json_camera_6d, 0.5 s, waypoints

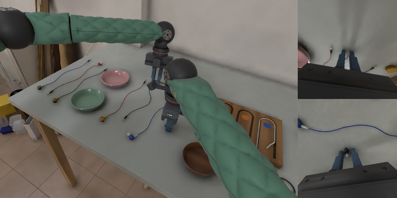R 73 90 622, -5 74 67, 35 -61 71, 25. L 30 -78 809, -13 88 45, 95 25 -20, 14. Camera 484, 6 -75 -66
{"right": {"position": [0.073, 0.090, 0.622], "rotation": [-0.936, -0.272, 0.225, 0.349, -0.613, 0.709], "gripper": 0.025}, "left": {"position": [0.030, -0.078, 0.809], "rotation": [0.289, -0.396, 0.872, 0.948, 0.246, -0.202], "gripper": 0.014}}

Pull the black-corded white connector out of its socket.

{"right": {"position": [0.051, 0.063, 0.586], "rotation": [-0.912, -0.309, 0.270, 0.407, -0.594, 0.694], "gripper": 0.025}, "left": {"position": [0.031, -0.100, 0.785], "rotation": [0.320, -0.375, 0.870, 0.943, 0.216, -0.254], "gripper": 0.014}}
